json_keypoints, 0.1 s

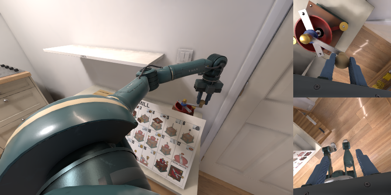R 392 -143 418, 0 0 -100, 0 -100 0, 60. L 573 297 218, 0 -2 -100, 76 -66 1, 29. Base. Head 57 34. Camera 77 74 558, 45 69 -56, 84 -54 0
{"right": {"points": [391.4, -143.1, 538.4, 391.6, -102.5, 418.5, 391.4, -182.9, 418.3]}, "left": {"points": [573.6, 299.1, 337.8, 591.6, 281.0, 218.1, 554.6, 313.1, 217.7]}, "base": [0.0, 0.0, 0.000], "head": [0.998, 0.599]}

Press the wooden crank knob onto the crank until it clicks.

{"right": {"points": [391.2, -143.2, 538.2, 391.4, -102.6, 418.3, 391.3, -183.0, 418.0]}, "left": {"points": [573.2, 299.0, 337.9, 579.9, 291.0, 217.9, 564.8, 304.1, 217.8]}, "base": [-0.1, 0.1, 0.000]}
